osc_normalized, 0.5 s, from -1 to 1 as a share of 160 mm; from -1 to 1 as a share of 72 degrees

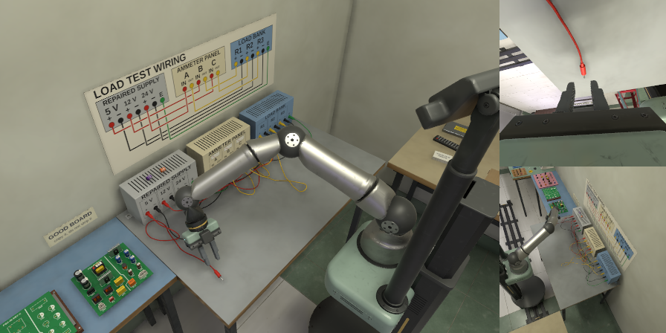R 426 408 870, -49 9 -87, -18 -98 0, 26. Base. Camera -112 799 1868, 51 -54 -67, -73 -68 -1

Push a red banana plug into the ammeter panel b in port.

[-0.014, -0.001, -0.015, 0.003, 0.002, 0.030, 0.52, 0.000, 0.000, 0.000]
